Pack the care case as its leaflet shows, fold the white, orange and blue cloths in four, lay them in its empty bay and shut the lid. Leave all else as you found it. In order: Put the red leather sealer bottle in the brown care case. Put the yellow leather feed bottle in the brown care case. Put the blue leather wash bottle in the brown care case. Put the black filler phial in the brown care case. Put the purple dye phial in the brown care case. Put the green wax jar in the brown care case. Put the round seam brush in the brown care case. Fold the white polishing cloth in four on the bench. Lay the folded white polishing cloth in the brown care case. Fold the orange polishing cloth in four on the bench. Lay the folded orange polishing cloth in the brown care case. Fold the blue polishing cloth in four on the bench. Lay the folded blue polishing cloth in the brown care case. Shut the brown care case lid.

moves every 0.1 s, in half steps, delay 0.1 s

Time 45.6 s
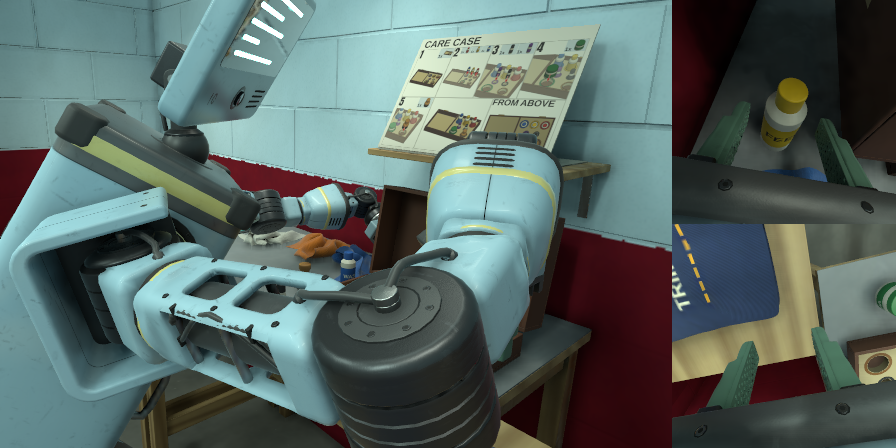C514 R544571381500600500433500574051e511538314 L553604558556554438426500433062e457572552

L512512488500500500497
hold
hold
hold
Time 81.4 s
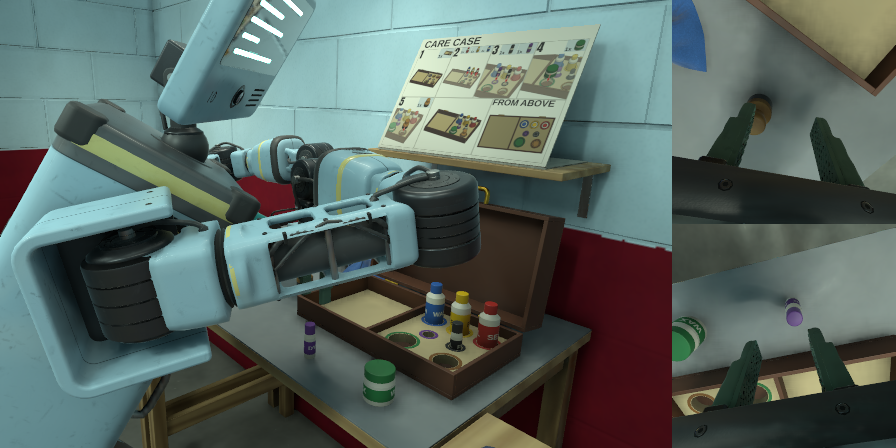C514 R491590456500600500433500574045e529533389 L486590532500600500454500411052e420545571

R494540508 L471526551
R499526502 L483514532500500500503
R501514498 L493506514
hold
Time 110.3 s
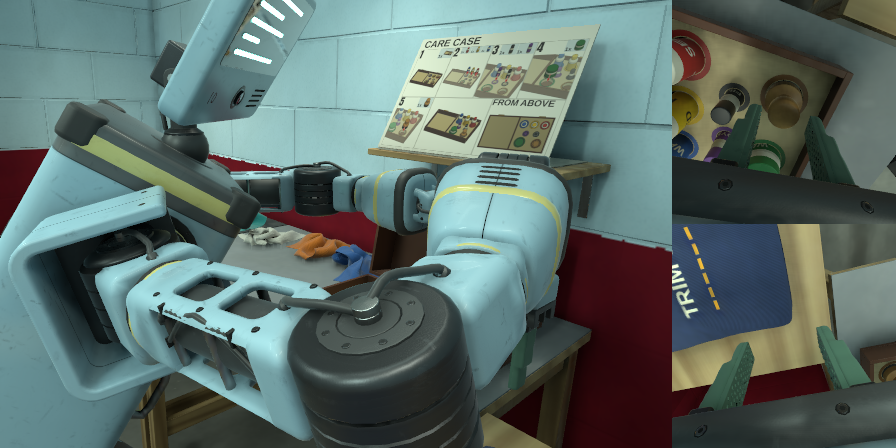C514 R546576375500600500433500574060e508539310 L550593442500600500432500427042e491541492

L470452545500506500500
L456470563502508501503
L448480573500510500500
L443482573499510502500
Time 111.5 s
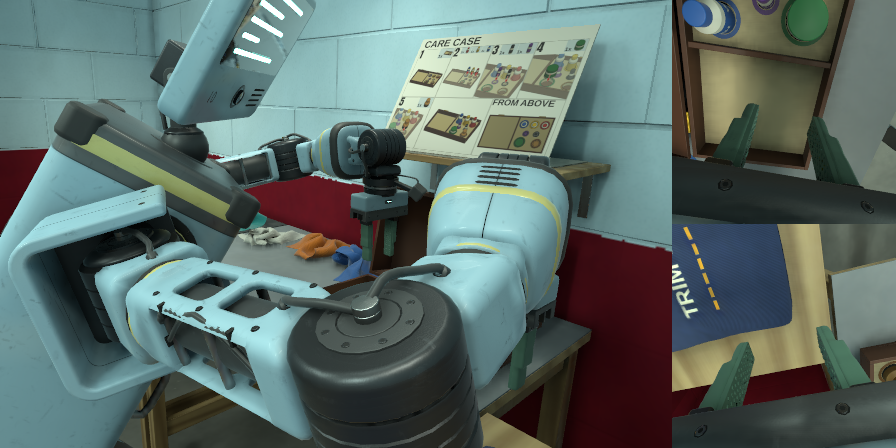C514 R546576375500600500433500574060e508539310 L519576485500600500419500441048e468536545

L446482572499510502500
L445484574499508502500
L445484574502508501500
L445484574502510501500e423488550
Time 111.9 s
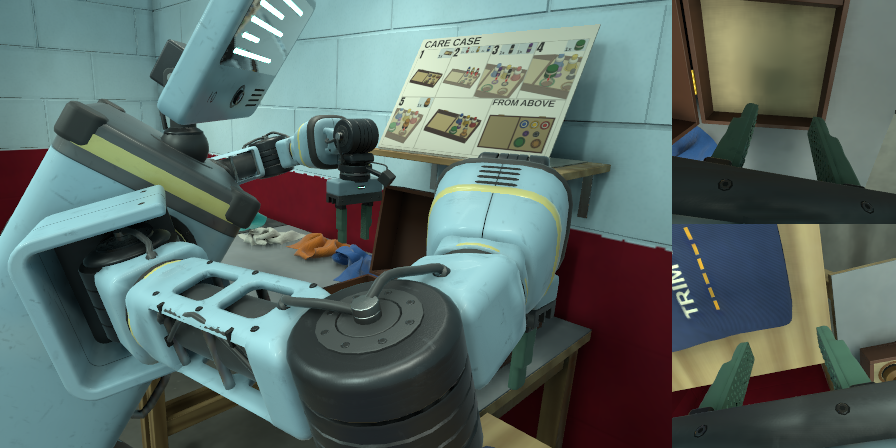C514 R546576375500600500433500574060e508539310 L507572500500600500415500447048e454536557

L449484571500510500500e425486542
L450484567499508502500
L463488551499506502500
L479494530502504501500
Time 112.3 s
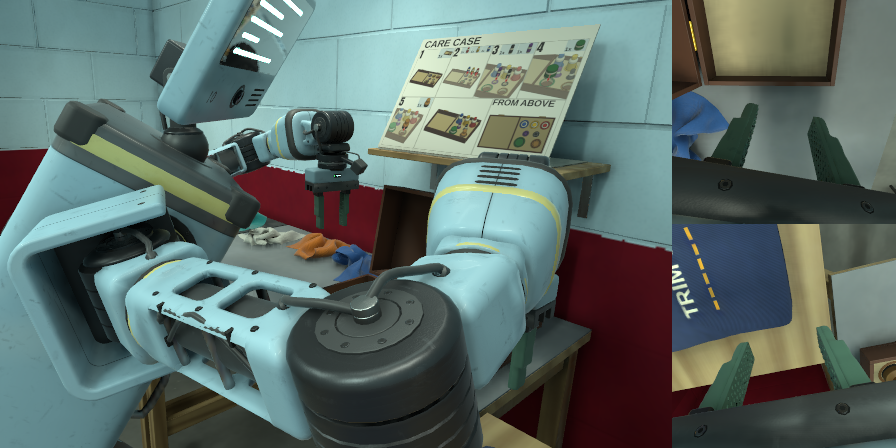C514 R546576376500600500433500574060e508539310 L496569515500600499412500453048e439535565

L491498514
L498498504
L500498500500500500500
hold
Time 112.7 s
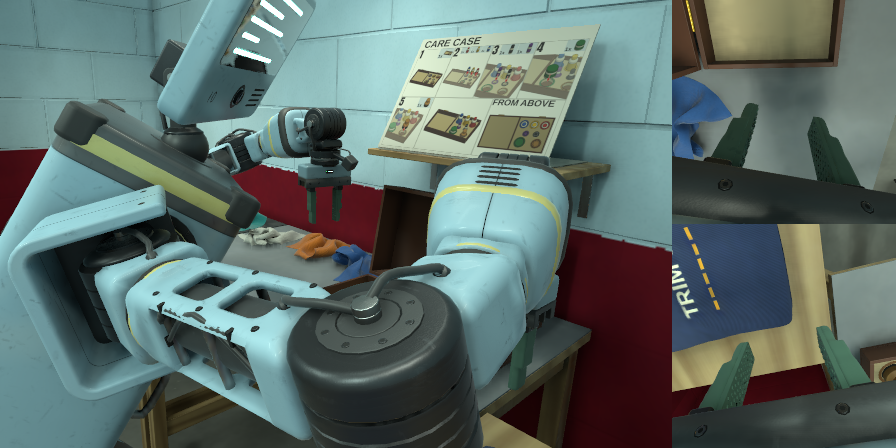C514 R546576375500600500433500574060e508539310 L494568518500600500411500454048e437535565

hold
B500502501
B499505504
B498509507
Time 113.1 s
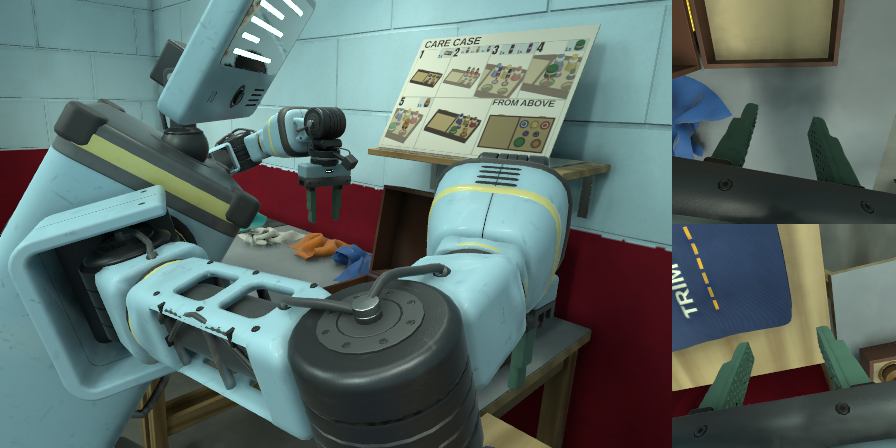C514 R546576377500600500433500574060e508539312 L493568518500600500411500454048e436535566

B498513509
B498517511
B497520513
B496523516
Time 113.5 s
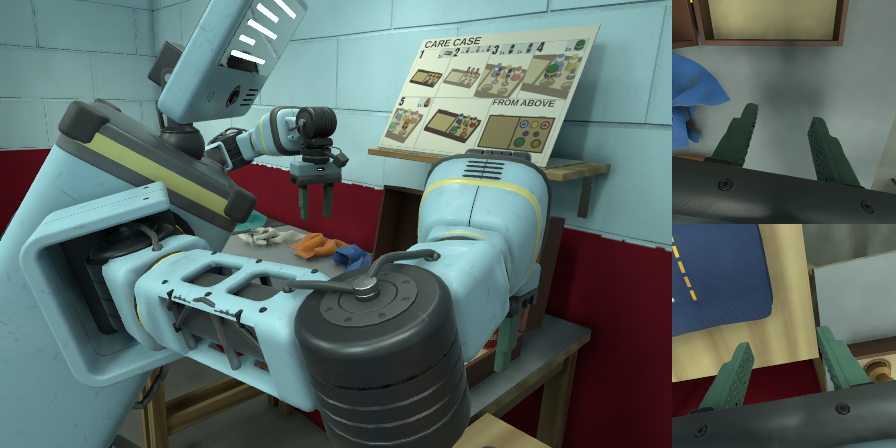C514 R544576387500600500430500572060e508539321 L487568527500600500413500451048e428535573

B495526518
B495529520
B495531521
B494533523
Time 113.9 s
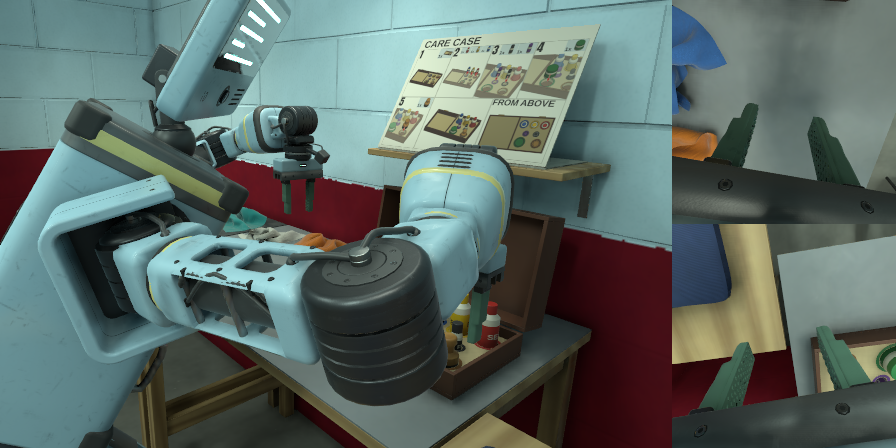C514 R539576406500600500426500567060e508539338 L474568542500600500416500446048e413535585

B494535524
B494536525
B493537525
B493538526
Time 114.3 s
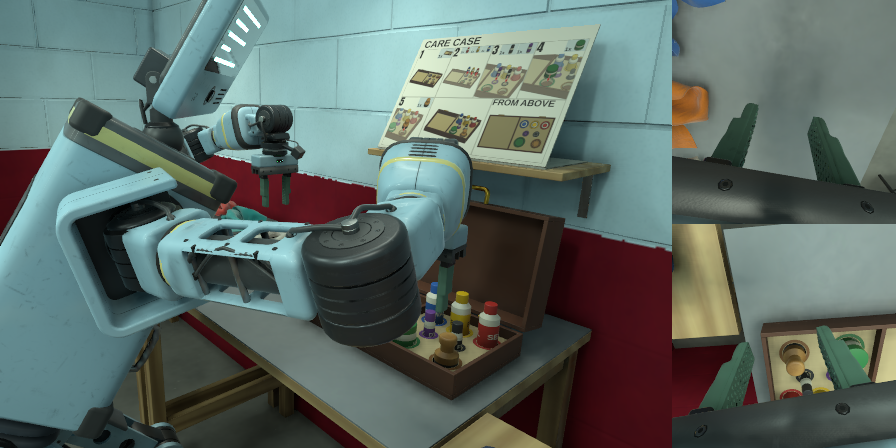C514 R532576429500600500421500562060e506539359 L457568561500600500420500440048e393535598

B493539527
B493539527
B493539526
B493537525
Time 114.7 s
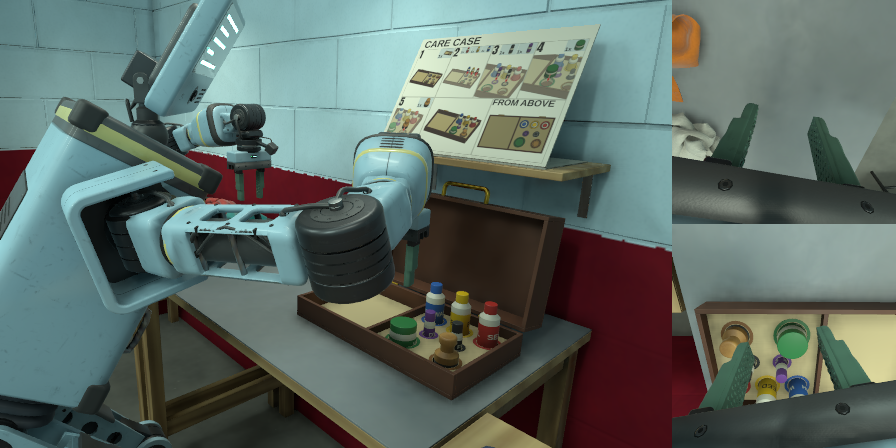C514 R522576454500600500417500555060e502539381 L437568579500600500425500433048e370535611

B494536525
B494535524
B494533523
B495530521
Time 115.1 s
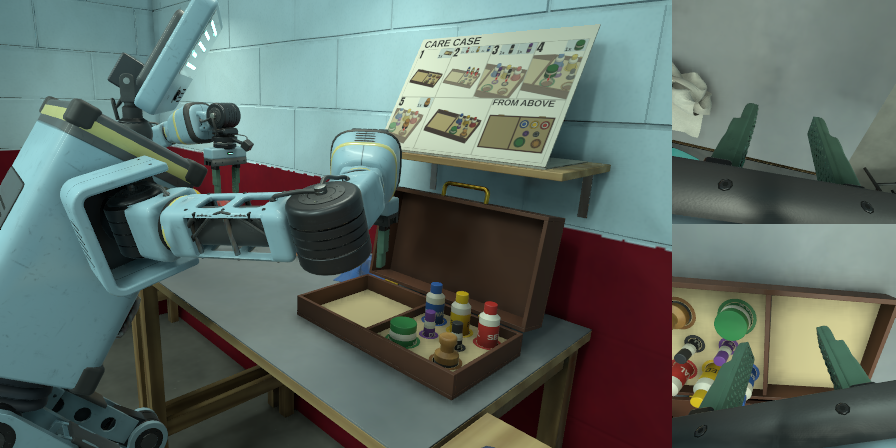C514 R512576475500600499413500549060e497539402 L417568593500600500431500428048e349535621

B495528519
B496526517
B496523515
B497519513
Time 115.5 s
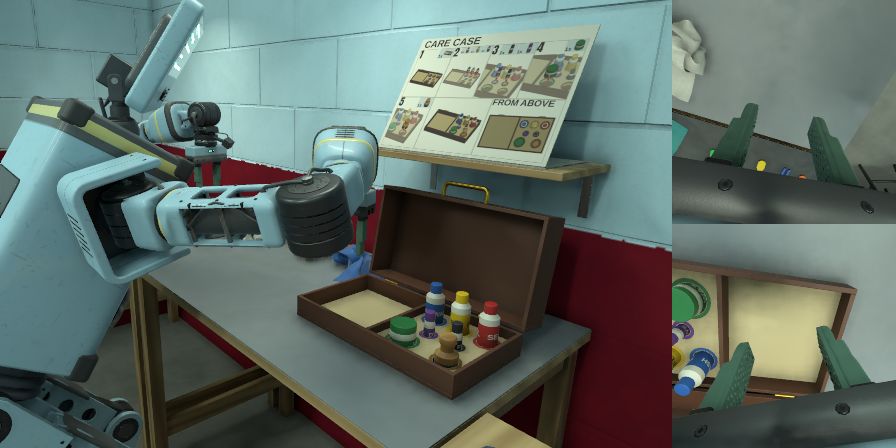C514 R503576491500600499410500544060e492539416 L403568603500600500434500425048e333535627

B497515511
B498512509
B499509506
B499505503
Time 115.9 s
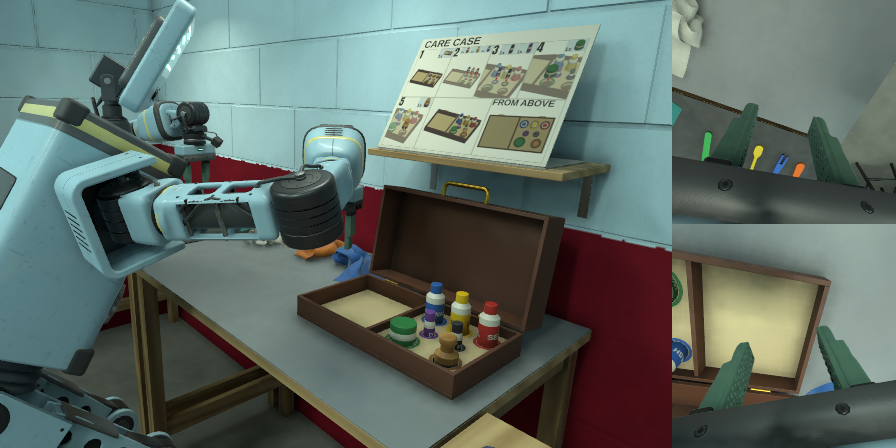C514 R499576498500600500409500542060e490539423 L395568608500600500436500423048e324535630

hold
hold
L501500498
hold
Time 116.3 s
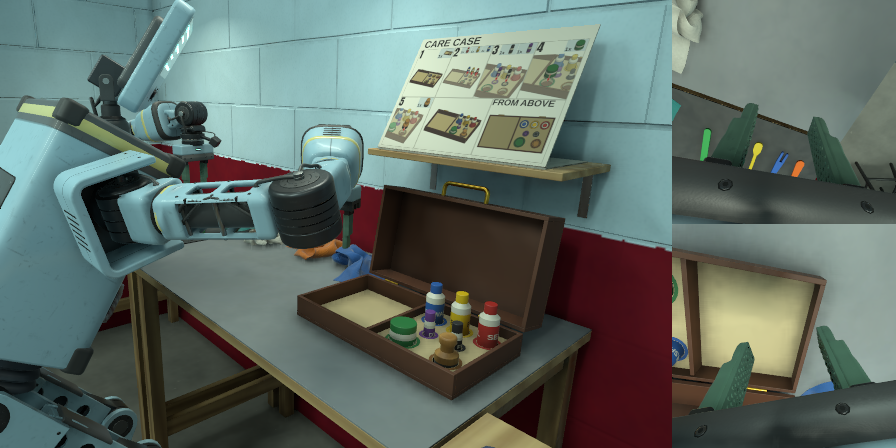C514 R499576498500600500409500542060e489539423 L395568608500600500437500423048e324535630

hold
hold
hold
R496500503500504500500 L502502505
R493500506499510502500 L507506512500502500500
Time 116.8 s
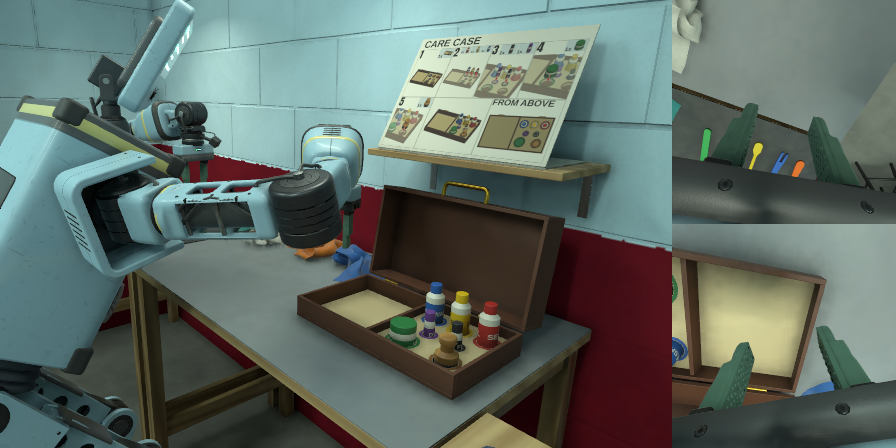C514 R499576498500600500409500542060e489539424 L395568608500600500437500423048e324536630

R489498510499518502500 L513512524500504500500
R482498514498526504500 L518518533500504500497
R478498518498530504500 L520520538500504500497
R478498518498532504500 L521520539500504500500
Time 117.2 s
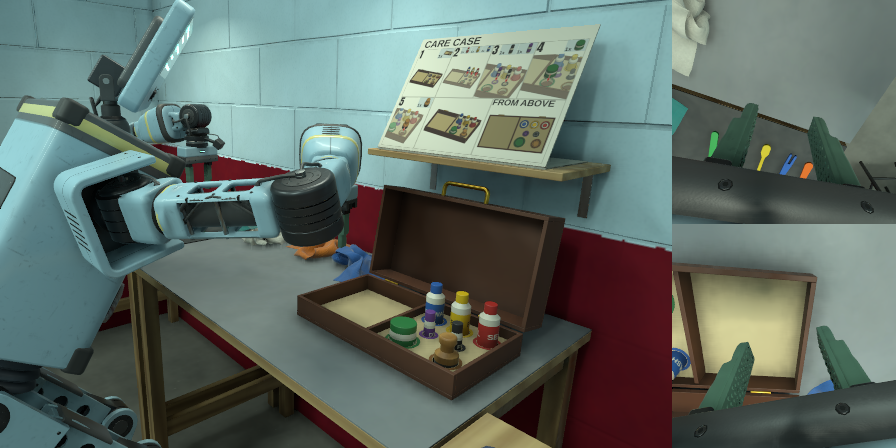C514 R495576501498600499417499555060e490538426 L398571614500600500435500424045e325538630

R478498518500532504500 L521520539500506500500
R478498518500532504500 L521522539500506500500
R478498518498532504500 L520522541502506501500
R478498518498532504500 L521520539502504501496
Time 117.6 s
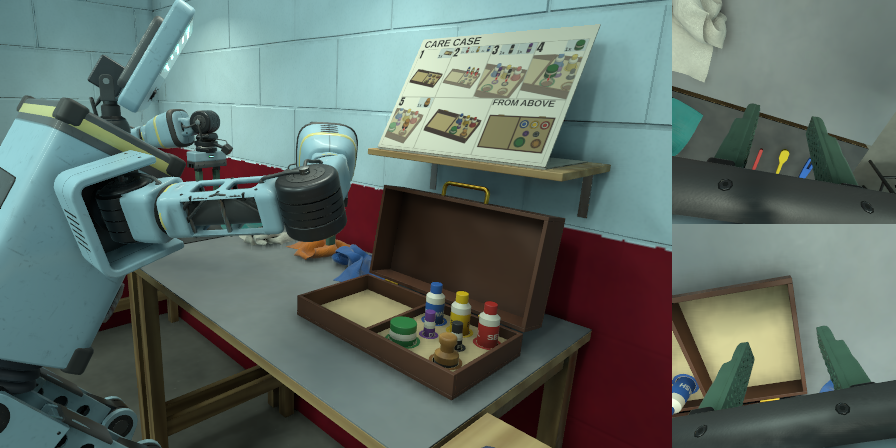C514 R491576504495600499433497574060e491537430 L402576622500600500432499427045e328540630

R478500518500530504500 L521520539501504498500
R478500518500532504500e502490510 L521520539501506498500
R478498518498532504500 L521520539500506500500
R478496518498532504500 L521520539500504500496
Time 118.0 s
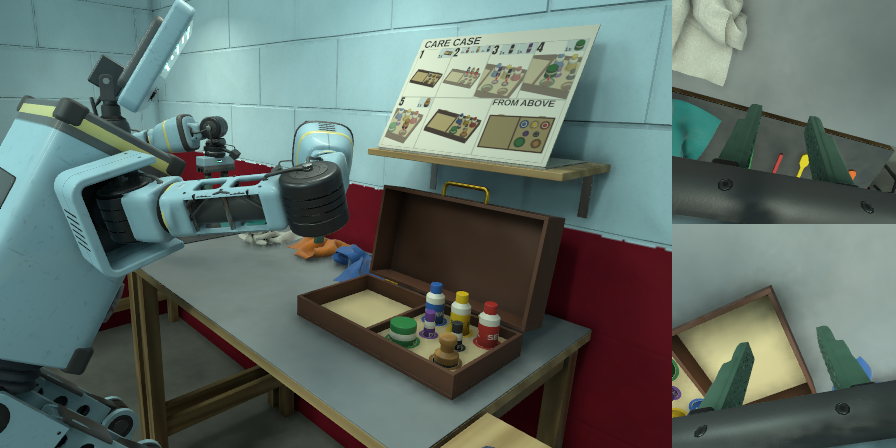C514 R486575508493600500452497588060e492535433 L407580631500600500429500430041e332542630

R478498518498530504500 L521522539500504500500
R480498519500530504500 L521520539501506498500
R480498519500532504500 L520520541
R478498518498532504500 L521520539502504501497
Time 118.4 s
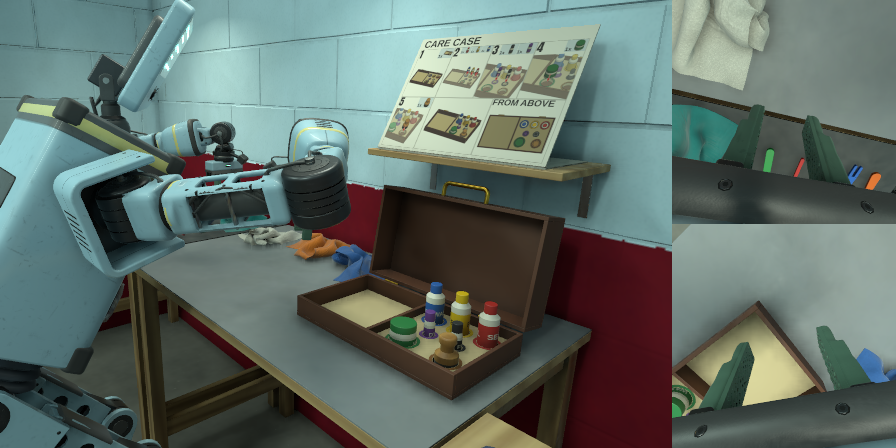C514 R481575512490599501474496596060e493535436 L411585639500600500426500432037e336544630

R478498518498532504500 L521520539502506501500
R478498518500532504500 L521520539500506500500
R478498518500532504500e499486511 L519524535500504500500
R480498519498530504500e500488513 L518528531501504498497e520502496
